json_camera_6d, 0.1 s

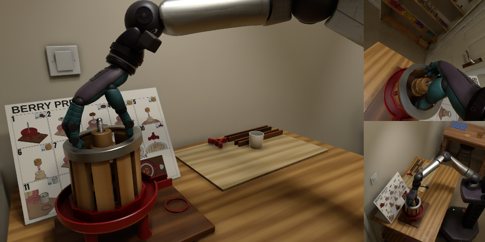R -151 33 494, 7 95 29, -90 19 -40, 82, tips 9 -6 123, 20 94 125, 4 88 125, -11 92 123, -27 90 109. Base. Camera 402, -3 -96 -29
{"arm": {"position": [-0.151, 0.033, 0.494], "rotation": [0.434, 0.230, -0.871, -0.898, 0.188, -0.398], "gripper": 0.082, "thumb": [0.009, -0.006, 0.123], "index": [0.020, 0.094, 0.125], "middle": [0.004, 0.088, 0.125], "ring": [-0.011, 0.092, 0.123], "little": [-0.027, 0.090, 0.109]}, "base": [0.000, 0.000, 0.000]}

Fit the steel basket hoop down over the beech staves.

{"arm": {"position": [-0.151, 0.032, 0.494], "rotation": [0.436, 0.230, -0.870, -0.898, 0.181, -0.402], "gripper": 0.096, "thumb": [0.010, -0.021, 0.118], "index": [0.024, 0.100, 0.124], "middle": [0.004, 0.088, 0.125], "ring": [-0.015, 0.099, 0.122], "little": [-0.027, 0.090, 0.109]}, "base": [0.000, 0.000, 0.000]}
